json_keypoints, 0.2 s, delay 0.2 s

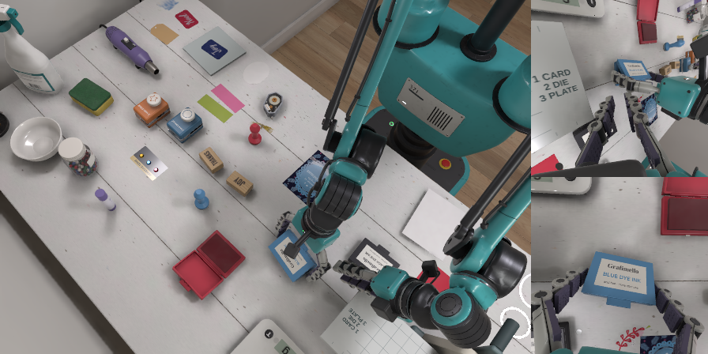R 654 16 15, 25 -5 -97, -20 -98 0, 107. L 629 124 91, 1 -62 -78, 2 -78 62, 20. Camera 888 120 916, -32 -28 -90, -70 72 3
{"right": {"points": [624.2, 22.4, 131.5, 666.7, 78.4, 15.3, 641.0, -46.4, 15.6]}, "left": {"points": [627.5, 198.8, 184.5, 629.7, 108.3, 103.3, 628.9, 139.8, 78.1]}}

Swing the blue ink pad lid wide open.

{"right": {"points": [563.4, 35.8, 113.7, 645.6, 83.0, 16.4, 619.7, -41.7, 17.4]}, "left": {"points": [649.0, 183.5, 201.9, 631.8, 106.0, 109.7, 639.4, 139.6, 88.8]}}
